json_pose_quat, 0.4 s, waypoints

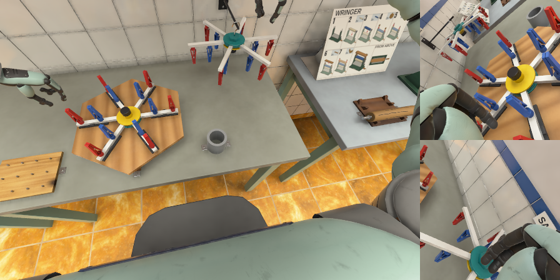R 581 -265 352, 0 0 -100, 82 57 0, 26, tips 13 20 105, 18 59 105, 3 59 105. L 522 361 203, 0 0 -100, -42 91 0, 13, tips 13 -22 104, 13 -57 106, 6 -37 62. Base. Camera 108 -13 587, 46 -11 -88, -19 -98 2
{"right": {"position": [0.581, -0.265, 0.352], "rotation": [0.001, 0.465, 0.885, 0.000], "gripper": 0.026, "thumb": [0.013, 0.020, 0.105], "index": [0.018, 0.059, 0.105], "middle": [0.003, 0.059, 0.105]}, "left": {"position": [0.522, 0.361, 0.203], "rotation": [0.002, -0.213, 0.977, -0.002], "gripper": 0.013, "thumb": [0.013, -0.022, 0.104], "index": [0.013, -0.057, 0.106], "middle": [0.006, -0.037, 0.062]}, "base": [0.000, 0.000, 0.000]}

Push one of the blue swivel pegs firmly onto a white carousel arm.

{"right": {"position": [0.580, -0.265, 0.352]}, "left": {"position": [0.490, 0.316, 0.197], "rotation": [-0.001, 0.009, 1.000, 0.000], "gripper": 0.012, "thumb": [0.013, -0.022, 0.105]}}
